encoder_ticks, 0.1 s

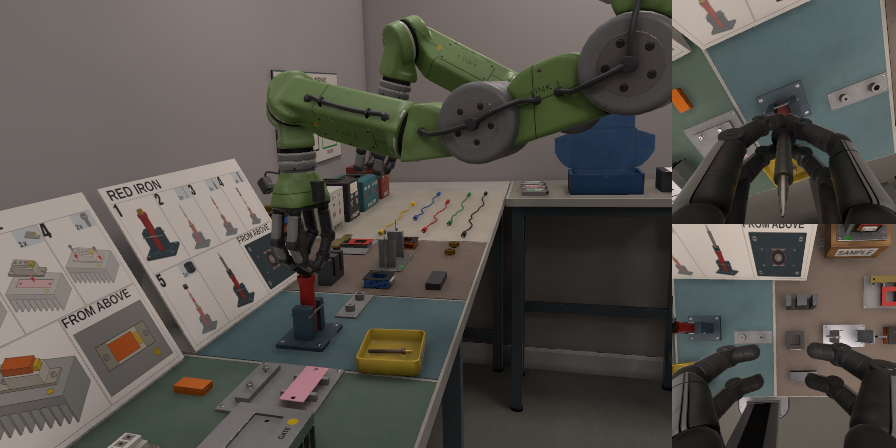R joints -1 -30 85 66 132 130 -137, 511 -195 235, 29 0 -96, 0 -100 0, 45, tips 18 -31 130, 18 31 131, -18 30 131, -18 -30 130. L joints -17 11 49 44 133 130 -145, 561 55 129, 0 0 -100, -41 -91 0, 0, tips 19 6 146, 18 -7 147, -18 -6 146, -18 6 146. Torso joints 830. Base. Camera 211 882 382, 33 -92 -21, -95 -32 -6
2042,1706,3012,2802,3555,3531,489,45,18,-31,130,18,31,131,-18,30,131,-18,-30,130,1859,2169,2607,2546,3556,3530,402,0,19,6,146,18,-7,147,-18,-6,146,-18,6,146,830,0,0,2048

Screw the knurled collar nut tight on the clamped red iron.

2042,1705,3012,2802,3555,3531,489,45,18,-31,130,18,31,130,-18,30,130,-18,-30,131,1861,2161,2629,2527,3563,3523,270,0,18,-1,142,18,7,140,-18,5,140,-18,-7,140,830,0,0,2048
